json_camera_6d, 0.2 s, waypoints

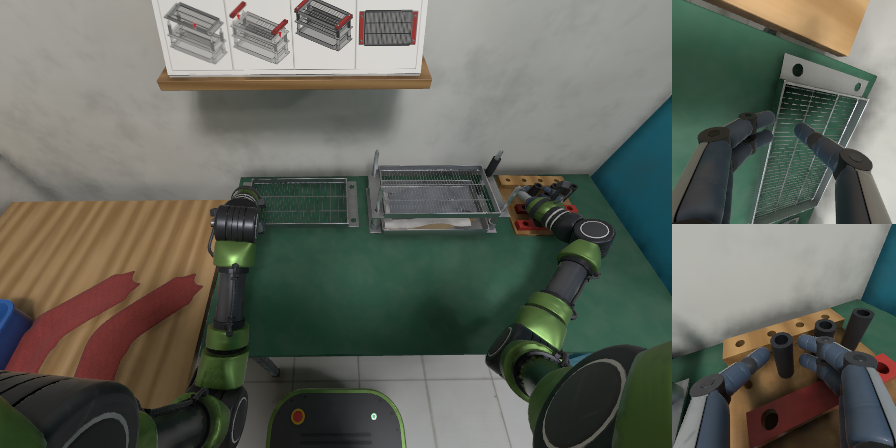R 582 -95 870, 32 -50 81, 94 28 -20, 30, tips 0 -24 145, 12 23 146, -12 24 146. L -214 -17 813, -5 22 97, -15 -97 21, 22, tips 0 20 146, 12 -18 147, -12 -19 146. Base. Head 0 55. Camera 1509, 0 -57 -82
{"right": {"position": [0.582, -0.095, 0.870], "rotation": [0.129, -0.820, -0.558, 0.940, 0.281, -0.196], "gripper": 0.030, "thumb": [0.000, -0.024, 0.145], "index": [0.012, 0.023, 0.146], "middle": [-0.012, 0.024, 0.146]}, "left": {"position": [-0.214, -0.017, 0.813], "rotation": [-0.988, 0.130, -0.084, -0.146, -0.966, 0.213], "gripper": 0.022, "thumb": [0.000, 0.020, 0.146], "index": [0.012, -0.018, 0.147], "middle": [-0.012, -0.019, 0.146]}, "base": [0.000, 0.000, 0.000], "head": [-0.001, 0.959]}

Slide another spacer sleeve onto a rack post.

{"right": {"position": [0.582, -0.095, 0.870], "rotation": [0.129, -0.820, -0.558, 0.940, 0.281, -0.196], "gripper": 0.030, "thumb": [0.000, -0.022, 0.145], "index": [0.012, 0.023, 0.146], "middle": [-0.012, 0.022, 0.146]}, "left": {"position": [-0.214, -0.017, 0.812], "rotation": [-0.988, 0.129, -0.081, -0.143, -0.967, 0.211], "gripper": 0.022, "thumb": [0.000, 0.021, 0.145], "index": [0.012, -0.018, 0.147], "middle": [-0.012, -0.019, 0.146]}, "base": [0.000, 0.000, 0.000], "head": [-0.001, 0.958]}
